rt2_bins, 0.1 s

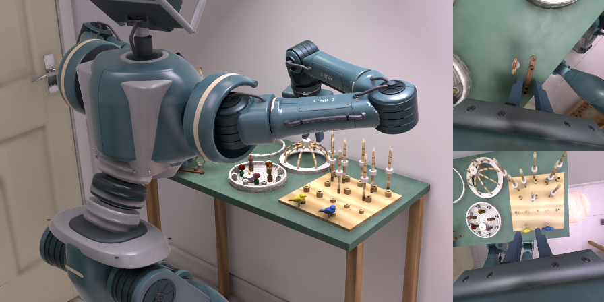R 351 -204 200, 24 3 -97, 11 -99 -1, 27. L 307 193 34, 0 0 -100, -94 -34 0, 23. Base. Camera -906 -1119 864, 66 63 -41, 68 -73 -4

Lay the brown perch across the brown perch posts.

0 128 124 129 128 129 136 191 128 128 128 128 128 128 201 128 128 128
